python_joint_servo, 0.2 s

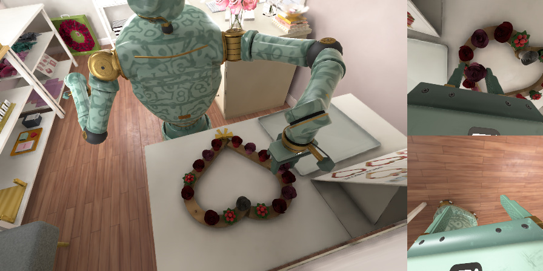R joints 38 27 141 126 89 139 30, -88 -485 698, -18 -6 -98, -93 -32 19, 110. L joints 119 44 -99 90 134 -110 88, 587 258 884, -1 1 -100, 13 -99 -1, 46. Torso joints 168. Base. Camera 833 1 1398, -63 8 -77, 20 98 -6
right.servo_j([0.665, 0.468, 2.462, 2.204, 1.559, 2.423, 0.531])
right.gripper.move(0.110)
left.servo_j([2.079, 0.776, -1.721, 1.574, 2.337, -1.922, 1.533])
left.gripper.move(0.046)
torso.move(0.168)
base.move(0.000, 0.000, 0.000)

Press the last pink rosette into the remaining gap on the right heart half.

left.servo_j([2.080, 0.640, -1.728, 1.522, 2.338, -1.885, 1.631])
left.gripper.move(0.035)
